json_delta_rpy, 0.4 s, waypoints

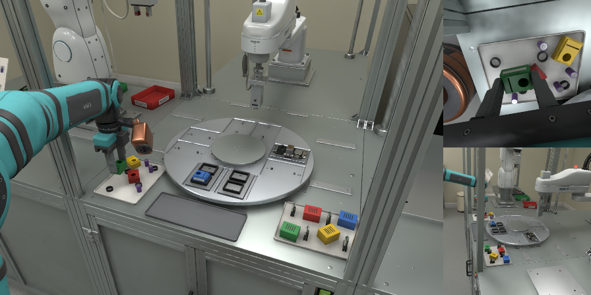R 752 6 77, 0 0 -100, 96 -27 0, 43. Base. Camera -47 -308 647, 84 0 -54, 0 -100 0

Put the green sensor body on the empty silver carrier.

{"arm": {"position": {"x": -25.5, "y": -137.0, "z": 17.6}, "rotation": {"roll": -0.2, "pitch": -0.2, "yaw": 33.0}, "grip": 0.29}}
